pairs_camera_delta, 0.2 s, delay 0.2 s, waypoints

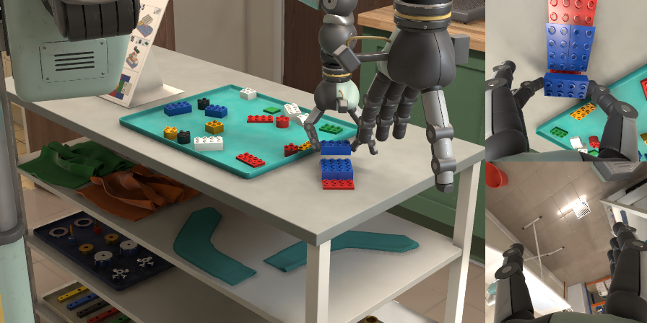R 192 -12 910, 1 91 40, -29 -38 88, 126, tips 0 -75 145, 23 74 147, 0 74 147, -23 74 147. L 197 -36 1687, 3 91 40, -100 1 4, 58, tips 0 38 145, 23 -78 145, 0 -37 146, -23 -78 145. Base. Camera 702, -1 -92 -40

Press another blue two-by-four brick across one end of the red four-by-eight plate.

R: position x=+0 y=+0 z=+0 rotation rx=+0.0 ry=+0.0 rz=-0.1 | L: position x=+0 y=+15 z=+5 grip=-14 thumb thumb_x=+0 thumb_y=-14 thumb_z=-3 index index_x=+0 index_y=+0 index_z=+0 middle middle_x=+0 middle_y=+21 middle_z=-4 ring ring_x=+0 ring_y=+0 ring_z=+0 | base forward=+0 left=+0 turn_left=+0.0
